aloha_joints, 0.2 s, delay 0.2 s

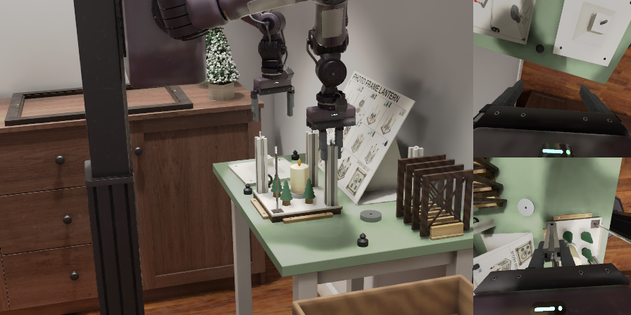R joints 105 25 -128 108 -56 3 78, 427 -112 154, 0 0 -100, -100 -2 0, 25. L joints 98 71 -122 105 -66 -4 45, 412 375 135, 0 0 -100, -97 -23 0, 110. Torso joints 813. Base. Camera -124 -1646 682, 19 93 -31, 98 -21 -4
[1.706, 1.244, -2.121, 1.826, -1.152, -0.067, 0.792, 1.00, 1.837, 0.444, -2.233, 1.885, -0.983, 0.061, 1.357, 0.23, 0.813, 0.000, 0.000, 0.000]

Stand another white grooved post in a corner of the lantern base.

[1.706, 1.244, -2.121, 1.826, -1.152, -0.066, 0.792, 1.00, 1.822, 0.441, -2.234, 1.879, -0.979, 0.050, 1.353, 0.00, 0.813, 0.000, 0.000, 0.000]
